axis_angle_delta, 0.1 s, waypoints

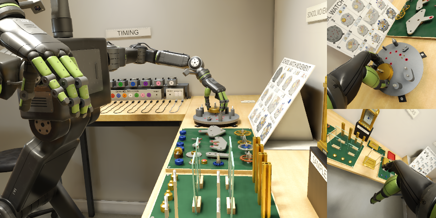R 349 -457 255, 0 0 -100, 100 0 0, 96, tips 15 -12 123, 21 106 124, 4 106 125, -13 107 122, -28 104 102. L 410 497 42, 3 -1 -100, -93 38 -3, 51, tips 16 -13 124, 24 -79 125, 6 -80 125, -10 -43 56, -22 -42 51. Base. Camera 683 -835 344, -36 91 -21, 93 35 -5

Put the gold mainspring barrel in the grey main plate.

right position: 0.0 0.0 0.0
left position: 0.0 0.0 0.1; gripper: 3.6; thumb: 0.0 -2.0 -0.3; index: -0.1 1.0 -0.1; middle: 0.1 1.1 -0.3; ring: 0.0 0.0 0.0; little: 0.1 0.1 0.1
base: 0.0 0.0 0.0
